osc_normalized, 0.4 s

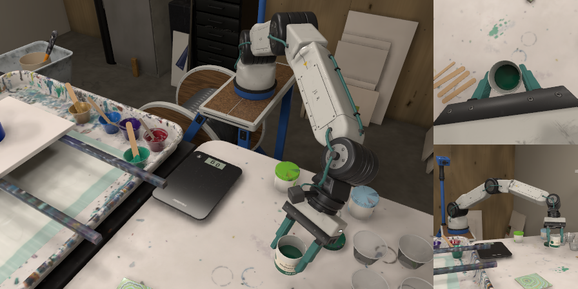R 658 -800 88, -22 -53 -82, -92 39 0, 57. Camera 732 -1235 715, -38 67 -63, 87 49 1

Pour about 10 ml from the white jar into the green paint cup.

[-0.425, 0.116, 0.318, -0.004, -0.005, -0.239, 0.19]
